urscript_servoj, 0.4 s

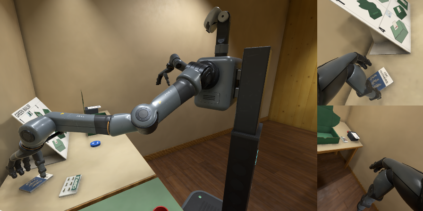R joints 44 58 -27 128 51 -97 58, 551 -176 305, 0 0 -100, 100 0 0, 96, tips 17 -13 122, 29 106 123, 6 107 125, -18 107 121. L joints 15 55 17 54 51 -57 -13, 499 742 52, -1 0 -100, -92 -39 1, 80, tips 17 1 124, 28 -95 125, 6 -95 125, -17 -95 121. Torso joints 683. Base. Camera -185 811 440, 60 -76 -25, -78 -62 -1
servoj([0.7731, 1.0203, -0.4792, 2.2369, 0.8898, -1.7000, 1.0135]) # right
rq_move(0) # right
set_thumb([0.017, -0.013, 0.122]) # right
set_index([0.029, 0.106, 0.123]) # right
set_middle([0.006, 0.107, 0.125]) # right
set_ring([-0.018, 0.107, 0.121]) # right
servoj([0.2595, 0.9526, 0.2984, 0.9370, 0.8986, -0.9975, -0.2350]) # left
rq_move(44) # left
set_thumb([0.017, 0.001, 0.124]) # left
set_index([0.028, -0.095, 0.125]) # left
set_middle([0.006, -0.095, 0.125]) # left
set_ring([-0.017, -0.095, 0.121]) # left
set_torso([0.683])
set_base([0.000, 0.000, 0.0000])

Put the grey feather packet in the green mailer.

servoj([0.7740, 1.0196, -0.4805, 2.2365, 0.8893, -1.7003, 1.0140]) # right
servoj([0.3036, 0.9152, 0.2662, 0.8128, 0.9147, -0.9067, -0.3176]) # left
set_thumb([0.017, 0.002, 0.124]) # left
set_base([0.000, 0.000, 0.0005])
